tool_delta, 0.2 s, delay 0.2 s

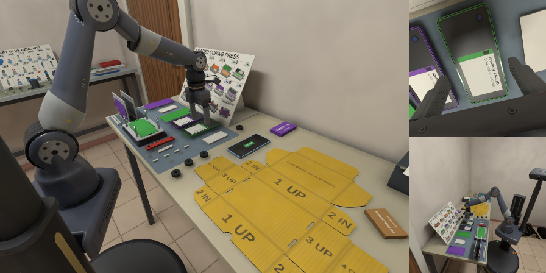R -49 387 802, 0 100 0, 59 0 -80, 84. Base. Camera 445, -4 51 86, 100 7 0

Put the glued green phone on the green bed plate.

R499500528 B500500500
